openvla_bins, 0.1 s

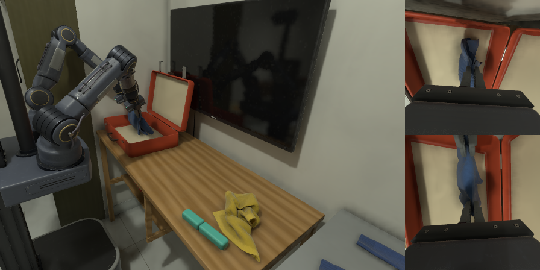R -389 -124 1359, 3 61 79, 75 -53 39, 7. L -465 -165 1449, 30 80 52, 75 -53 39, 7. Base. Camera 581, 6 -92 -39

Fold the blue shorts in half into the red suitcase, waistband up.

124 134 126 125 126 132 14 123 134 126 124 126 131 14 128 128 128
